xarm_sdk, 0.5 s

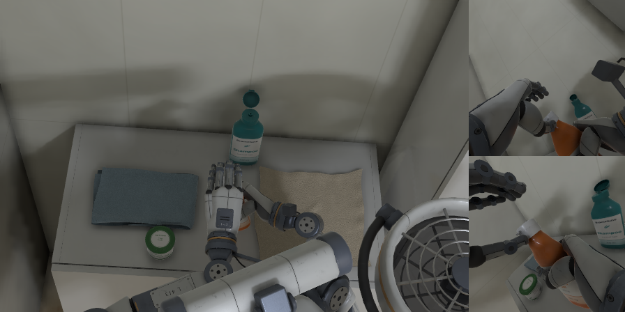R 395 -237 132, 48 81 -33, 88 -45 16, 3, tips 23 32 121, 22 56 125, 5 46 121, -12 49 120, -28 52 109. L 366 -257 248, 59 -63 -51, -36 36 -86, 59, tips 11 -16 124, 21 -89 126, 4 -90 125, -12 -90 122, -28 -91 108. Camera -162 386 1625, 35 -42 -83, -69 -72 8
right.set_servo_cartesian([394.7, -237.3, 131.8, 154.0, -68.2, 87.5])
right.set_gripper_position(30)
right.move_thumb(23.4, 32.2, 121.2)
right.move_index(22.3, 55.6, 125.4)
right.move_middle(5.0, 45.5, 121.1)
right.move_ring(-12.1, 48.6, 119.8)
right.move_little(-27.8, 52.1, 108.8)
left.set_servo_cartesian([366.5, -257.4, 247.7, -120.8, -0.7, -136.4])
left.set_gripper_position(521)
left.move_thumb(11.3, -15.5, 124.0)
left.move_index(21.0, -89.1, 125.7)
left.move_middle(4.2, -89.6, 125.3)
left.move_ring(-12.3, -90.0, 121.5)
left.move_little(-28.0, -91.4, 108.5)

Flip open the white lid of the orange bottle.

right.set_servo_cartesian([394.0, -236.9, 126.6, 152.4, -67.9, 88.6])
right.set_gripper_position(0)
right.move_thumb(24.9, 56.4, 111.1)
right.move_index(19.1, 33.6, 115.9)
right.move_middle(4.3, 45.4, 120.8)
right.move_ring(-12.0, 47.7, 119.8)
right.move_little(-27.5, 50.3, 108.2)
left.set_servo_cartesian([349.1, -246.0, 248.1, -120.0, -0.3, -136.5])
left.set_gripper_position(597)
left.move_thumb(14.5, -5.5, 124.6)
left.move_index(20.9, -89.2, 125.7)
left.move_middle(4.1, -89.0, 125.5)
left.move_ring(-12.4, -89.8, 121.5)
left.move_little(-28.0, -91.1, 108.6)
